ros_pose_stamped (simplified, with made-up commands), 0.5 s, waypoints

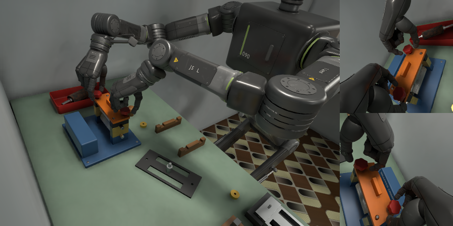R 603 -158 138, 0 -1 -100, 69 73 -1, 23, tips 15 21 124, 15 74 125, 7 43 70, -9 40 61, -21 39 56. L 546 -42 139, 0 0 -100, -90 44 0, 24, tips 16 -20 124, 15 -75 125, 6 -44 69, -9 -41 61, -22 -41 55. Base. Camera 726 466 544, -45 -66 -60, -87 47 14
right_pose: {position: {x: 0.6035, y: -0.1583, z: 0.1383}, orientation: {x: -0.369, y: -0.929, z: 0.003, w: 0.000}}
right_gripper: {position: 0.0225}
right_thumb: {thumb_x: 0.0151, thumb_y: 0.0211, thumb_z: 0.1241}
right_index: {index_x: 0.0153, index_y: 0.0742, index_z: 0.1250}
right_middle: {middle_x: 0.0067, middle_y: 0.0430, middle_z: 0.0698}
right_ring: {ring_x: -0.0095, ring_y: 0.0404, ring_z: 0.0615}
right_little: {little_x: -0.0211, little_y: 0.0389, little_z: 0.0559}
left_pose: {position: {x: 0.5460, y: -0.0417, z: 0.1387}, orientation: {x: 0.528, y: -0.849, z: 0.000, w: 0.001}}
left_gripper: {position: 0.0240}
left_thumb: {thumb_x: 0.0156, thumb_y: -0.0204, thumb_z: 0.1242}
left_index: {index_x: 0.0153, index_y: -0.0751, index_z: 0.1253}
left_middle: {middle_x: 0.0063, middle_y: -0.0437, middle_z: 0.0690}
left_ring: {ring_x: -0.0095, ring_y: -0.0410, ring_z: 0.0609}
left_little: {little_x: -0.0219, little_y: -0.0411, little_z: 0.0546}
base: {forward: 0.0000, left: 0.0000, turn_left: 0.000}

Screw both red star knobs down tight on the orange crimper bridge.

right_pose: {position: {x: 0.6039, y: -0.1582, z: 0.1397}, orientation: {x: -0.195, y: -0.981, z: -0.004, w: -0.001}}
right_gripper: {position: 0.0222}
right_thumb: {thumb_x: 0.0153, thumb_y: 0.0210, thumb_z: 0.1241}
right_index: {index_x: 0.0153, index_y: 0.0738, index_z: 0.1255}
right_middle: {middle_x: 0.0060, middle_y: 0.0439, middle_z: 0.0743}
right_ring: {ring_x: -0.0095, ring_y: 0.0404, ring_z: 0.0643}
right_little: {little_x: -0.0211, little_y: 0.0390, little_z: 0.0586}
left_pose: {position: {x: 0.5465, y: -0.0427, z: 0.1393}, orientation: {x: 0.670, y: -0.742, z: 0.000, w: -0.004}}
left_gripper: {position: 0.0232}
left_thumb: {thumb_x: 0.0146, thumb_y: -0.0204, thumb_z: 0.1242}
left_index: {index_x: 0.0147, index_y: -0.0735, index_z: 0.1255}
left_middle: {middle_x: 0.0063, middle_y: -0.0436, middle_z: 0.0736}
left_ring: {ring_x: -0.0100, ring_y: -0.0408, ring_z: 0.0638}
left_little: {little_x: -0.0209, little_y: -0.0390, little_z: 0.0591}
